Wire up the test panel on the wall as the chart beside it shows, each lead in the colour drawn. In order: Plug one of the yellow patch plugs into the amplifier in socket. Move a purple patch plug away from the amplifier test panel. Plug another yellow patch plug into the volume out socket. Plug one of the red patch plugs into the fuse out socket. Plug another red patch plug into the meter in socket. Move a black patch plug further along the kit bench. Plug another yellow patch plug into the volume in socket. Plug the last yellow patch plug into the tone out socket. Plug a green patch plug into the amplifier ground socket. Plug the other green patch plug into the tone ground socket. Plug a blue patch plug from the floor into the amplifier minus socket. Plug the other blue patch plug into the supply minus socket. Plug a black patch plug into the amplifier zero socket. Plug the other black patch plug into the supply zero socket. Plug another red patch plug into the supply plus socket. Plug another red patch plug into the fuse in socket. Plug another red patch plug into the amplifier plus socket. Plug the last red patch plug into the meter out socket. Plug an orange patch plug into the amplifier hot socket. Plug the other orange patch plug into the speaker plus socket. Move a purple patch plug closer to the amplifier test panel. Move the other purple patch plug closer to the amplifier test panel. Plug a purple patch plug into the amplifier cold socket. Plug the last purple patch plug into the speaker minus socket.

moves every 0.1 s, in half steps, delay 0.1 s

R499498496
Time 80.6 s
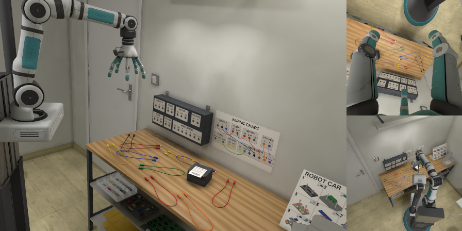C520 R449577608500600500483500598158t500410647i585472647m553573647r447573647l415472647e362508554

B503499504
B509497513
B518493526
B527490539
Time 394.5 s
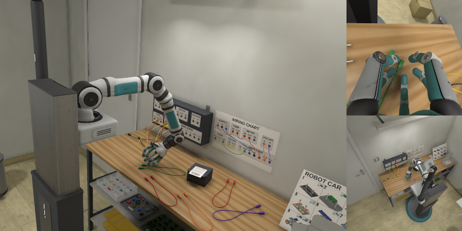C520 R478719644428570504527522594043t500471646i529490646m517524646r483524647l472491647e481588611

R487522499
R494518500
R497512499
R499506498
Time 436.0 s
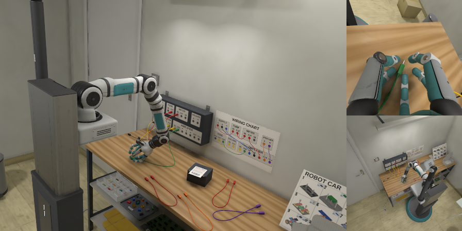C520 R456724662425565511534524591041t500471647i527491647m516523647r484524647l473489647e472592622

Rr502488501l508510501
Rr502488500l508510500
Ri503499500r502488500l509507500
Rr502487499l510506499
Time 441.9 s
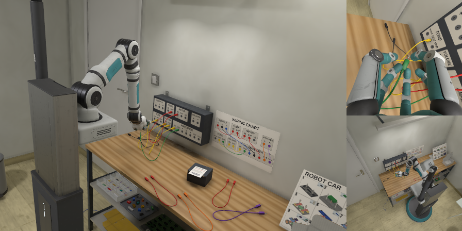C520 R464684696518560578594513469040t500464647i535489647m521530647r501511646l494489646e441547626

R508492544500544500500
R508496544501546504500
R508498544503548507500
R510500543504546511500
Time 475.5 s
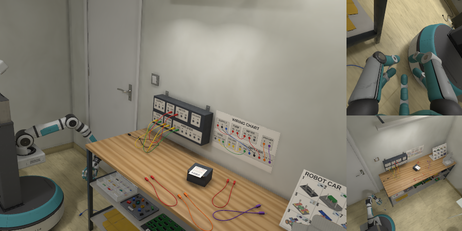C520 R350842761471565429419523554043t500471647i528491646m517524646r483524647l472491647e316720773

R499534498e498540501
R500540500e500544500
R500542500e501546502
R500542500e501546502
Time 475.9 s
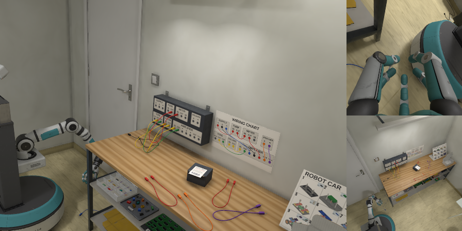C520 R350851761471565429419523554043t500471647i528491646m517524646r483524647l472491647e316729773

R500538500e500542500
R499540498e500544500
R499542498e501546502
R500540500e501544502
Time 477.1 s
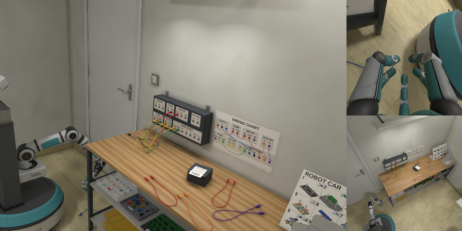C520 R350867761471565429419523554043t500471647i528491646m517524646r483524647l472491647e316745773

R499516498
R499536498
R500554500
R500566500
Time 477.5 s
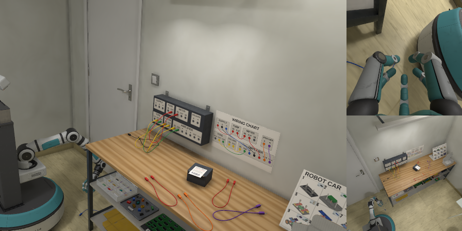C520 R350874761471565429419523554043t500471647i528491646m517524646r483524647l472491647e317751774

R499572498
R499572498500498500500
R500570500
R500566500
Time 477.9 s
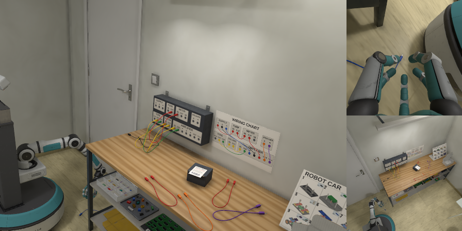C520 R350890760472564429419523553043t500471647i528491646m517524646r483524647l472491647e319766775

R500552500499500498500
R500534500
R500516500
hold
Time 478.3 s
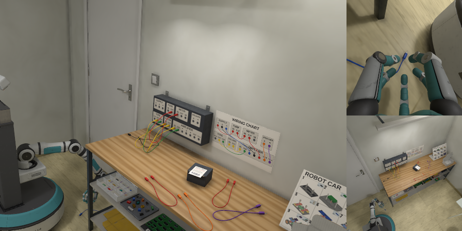C520 R350899760472564428419524553043t500471647i528491646m517524646r483524647l472491647e319775775

hold
hold
R491506488
R483516477
R476524464
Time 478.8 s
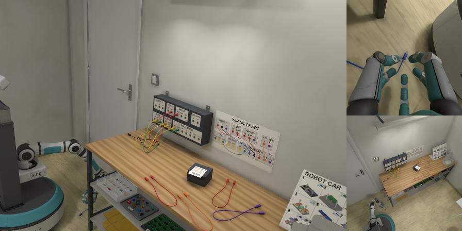C520 R348901758472564428419524553043t500471647i528491646m517524646r483524647l472491647e319774774

R472528455
R469530452
R470532454
R477530462
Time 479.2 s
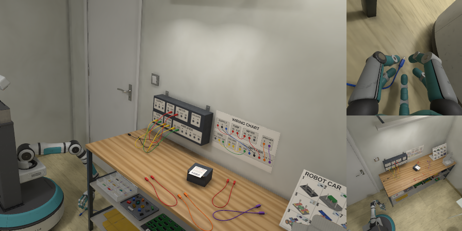C520 R342908748472564428419524553043t500471647i528491646m517524646r483524647l472491647e321776771

R483526472
R490524485
R495522491
R499516496
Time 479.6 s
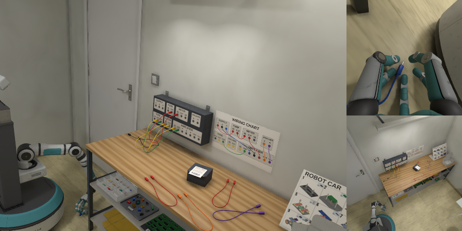C520 R339913743472564428419524553043t500471647i528491646m517524646r483524647l472491647e322780770

R499510498
Rr497500500
Rl496500501
Rr494501501l495500501
Rl494501502
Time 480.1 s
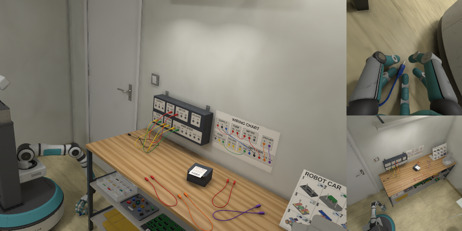C520 R339914744472565429419524553041t500471647i528491646m517524646r487523645l476491645e322780770

Rt500493500i506498500m504506500r504490501l508504501
Rr504489500l510505500
Rr503490500l509505500
Ri503499500l505504500
Rr500495500l503505500
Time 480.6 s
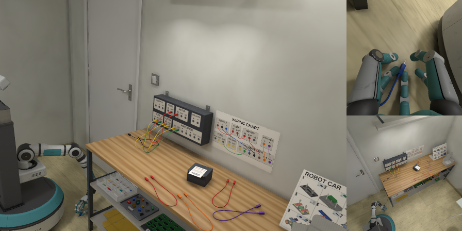C520 R339915743472564429419524553045t500464647i534489646m521529647r490516647l482492648e322781769

Rr500494500l504506500
Rr501493499
hold
hold
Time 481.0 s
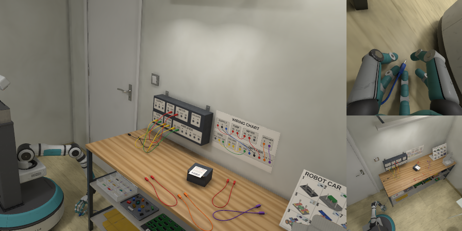C520 R339915743472564428419524553044t500464647i535488646m521530647r491515648l483493649e322781769

hold
Rr510483490l518508490
Rr511482488l519508489
Rr507483490l516509490
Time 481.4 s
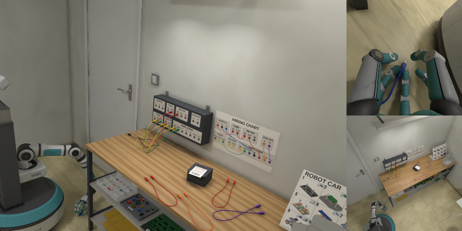C520 R339915743472564428419524553040t500464647i535488646m521530647r500512645l491491646e322781769

Rr498488495l507511494
Rl505512495
Rr495489497l506512495
hold
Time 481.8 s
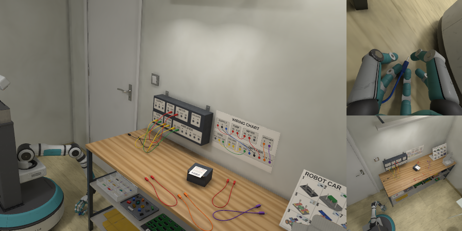C520 R339915743472564428419524553040t500464647i535488646m521530647r502511644l492490645e322781769

hold
hold
R500482500
R500462500
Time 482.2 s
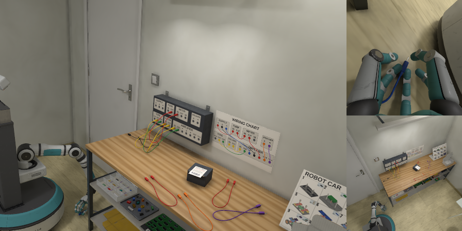C520 R339913743472564428419524553040t500464647i535488646m521530647r501511644l492490646e322780770

R500442500
R500428500
R500422500
R500426500
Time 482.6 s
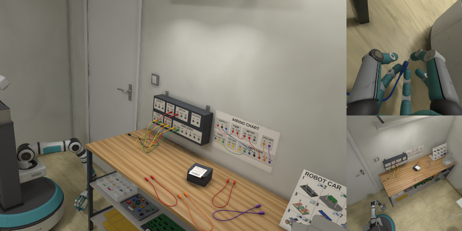C520 R339899743472564429419524553040t500464647i535488646m521530647r501511644l492490646e322765770

R500444500
R500462500
R500480500
hold
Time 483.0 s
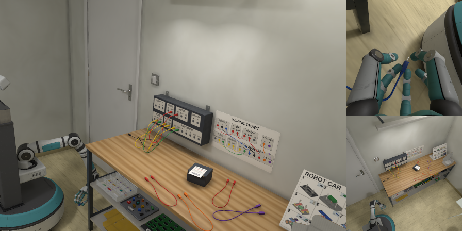C520 R339890743472564429419524553040t500464647i535488646m521530647r501511644l492490646e321756769

hold
hold
R500494500
R500488500e500490500
R500482500e502484499
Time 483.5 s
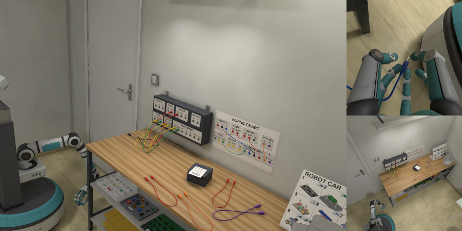C520 R339889743472564428419524553040t500464647i535488646m521530647r501511644l492490646e321755769

R500476500e502478499
R500470500e501472497
R500462500e499464498
R499456498e499458498
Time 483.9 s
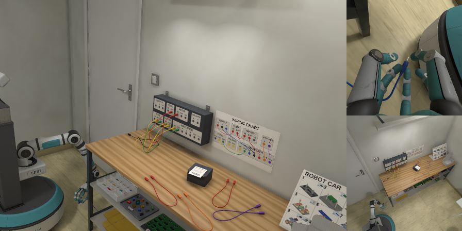C520 R339882743472564428419524553040t500464647i535488646m521530647r501511644l492490646e321749769

R499452498e499454498
R500456500e499458498
R500464500e500466500
R500466500e502468499
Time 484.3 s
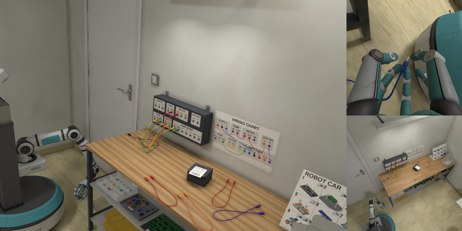C520 R339873743472564428419524553040t500464647i535488646m521530647r501511644l492490646e321739769

R500460500e502462499
R498454501e500456500
R498456501e500456500
R500454500e501456497
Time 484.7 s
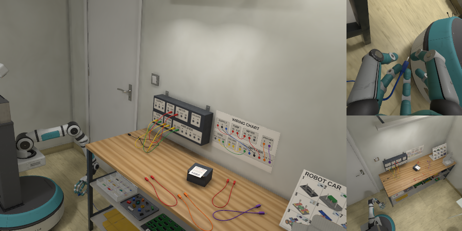C520 R339863743472564428419524553040t500464647i535488646m521530647r501511644l492490646e321730769

R499454498e501456497
R499454498e501456497
R500458500e502460499
R500458500e502460499
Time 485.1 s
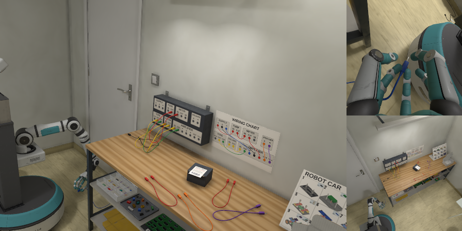C520 R339853743472564428419524553040t500464647i535488646m521530647r501511644l492490646e321720769

R500456500e500458500
R500452500e499456498
R500462500e500464500
R499464498e502464499
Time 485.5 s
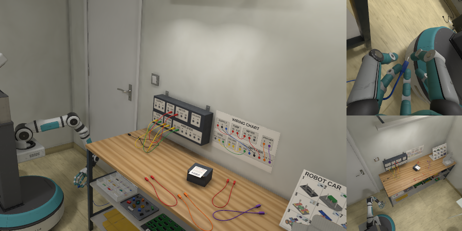C520 R339844743472564428419524553040t500464647i535488646m521530647r501511644l492490646e321711769

R499456498e502458499
R500452500e500456500
R500458500e500460500
R498458501e500460500
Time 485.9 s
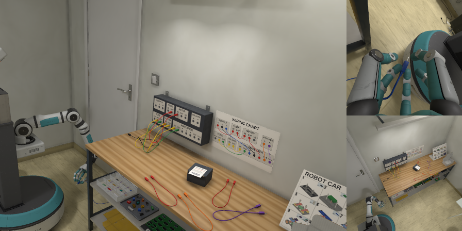C520 R339835743472564428419524553040t500464647i535488646m521530647r501511644l492490646e321701769

R498456501e500458500
R500456500e501458497
R499458498e501460497
R499460498e501462497
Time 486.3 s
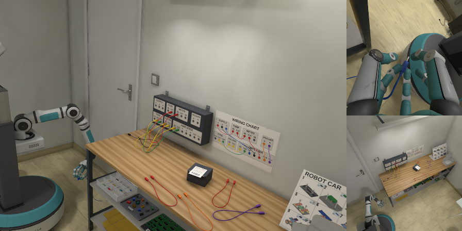C520 R339825743472564428419524553040t500464647i535488646m521530647r501511644l492490646e321692769

R500460500e502462499
R500458500e502460499
R500456500e502460499
R499456498e502458499
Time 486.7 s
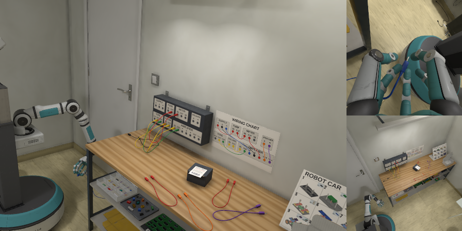C520 R339816743472564428419524553040t500464647i535488646m521530647r501511644l492490646e321683769

R499454498e499456498
R498460501e499462498
R498466501e500468500
R500464500e502466499
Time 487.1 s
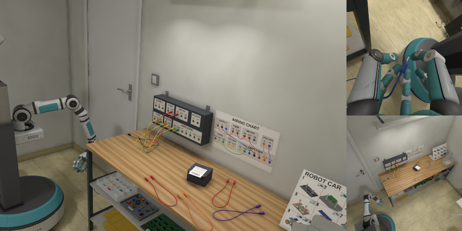C520 R339808743472564428419524553040t500464647i535488646m521530647r501511644l492490646e321674769

R500464500e502466499
R499470498e502470499
R499476498e502478499
R500482500e502484499
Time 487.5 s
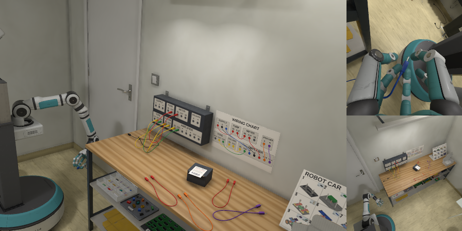C520 R339801743472564428419524553040t500464647i535488646m521530647r501511644l492490646e321668769

R500488500
hold
hold
hold
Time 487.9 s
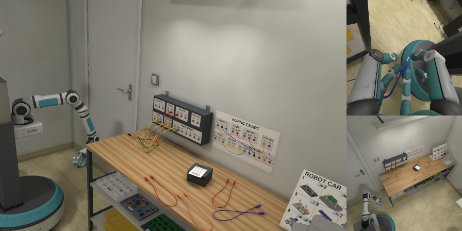C520 R339800743472564428419524553040t500464647i535488646m521530647r501511644l492490646e321667769

hold
hold
R499496498
R499492498
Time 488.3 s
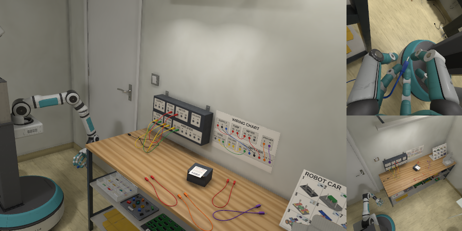C520 R339800743472564428419524553040t500464647i535488646m521530647r501511644l492490646e321666769

R500484500e500486500
R498476501e500476500
R497470499e502472499
R499464498e502466499
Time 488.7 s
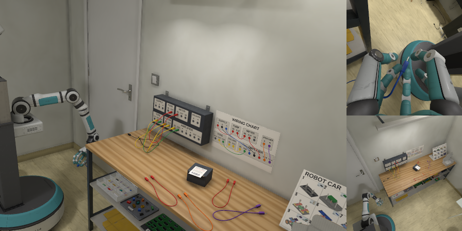C520 R339795743472564428419524553040t500464647i535488646m521530647r501511644l492490646e321661769

R500456500e501460497
R500452500e499454498
R499446498e499450498
R499446498e499448498
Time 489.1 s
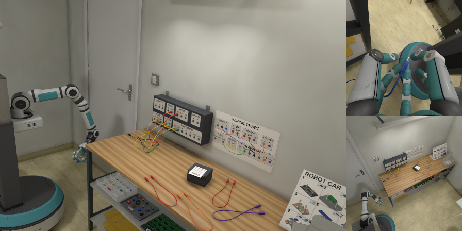C520 R339784743472564428419524553040t500464647i535488646m521530647r501511644l492490646e321651769

R497452499e499454498
R498460501e500462500
R500462500e502464499
R500458500e502460499
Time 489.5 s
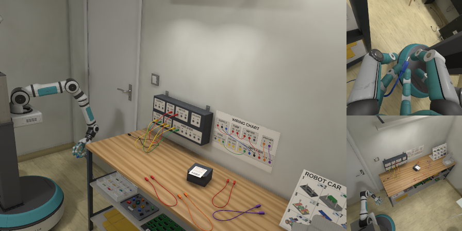C520 R339775743472564428419524553040t500464647i535488646m521530647r501511644l492490646e321641769

R499452498e501456497
R499456498e499458498
R499464498e502466499
R498462501e502464499
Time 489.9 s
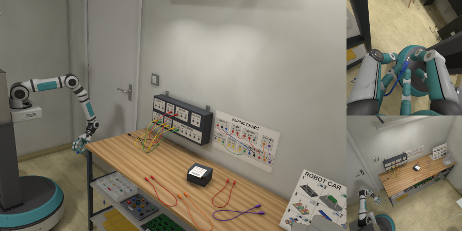C520 R339766743472564428419524553040t500464647i535488646m521530647r501511644l492490646e321632769

R500456500e500458500
R499456498e500458500
R499456498e501458497
R497458499e500460500
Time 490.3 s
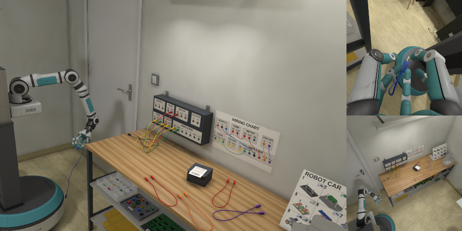C520 R339756743472564428419524553040t500464647i535488646m521530647r501511644l492490646e321623769

R497460499e500462500
R500460500e502464499
R500458500e502460499
R499456498e502458499
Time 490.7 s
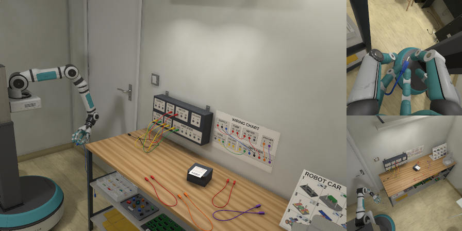C520 R339747743472564428419524553040t500464647i535488646m521530647r501511644l492490646e321614769

R499454498e499456498
R499462498e500464500
R497458499e500462500
R500458500e500460500
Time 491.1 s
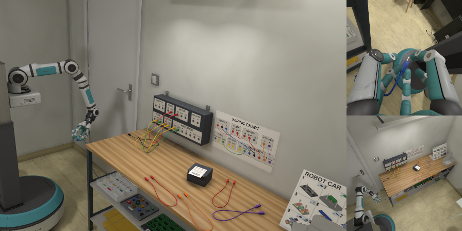C520 R339738743472564428419524553040t500464647i535488646m521530647r501511644l492490646e321605769

R500460500e502462499
R499458498e502460499
R497452499e500456500
R497454499e499456498
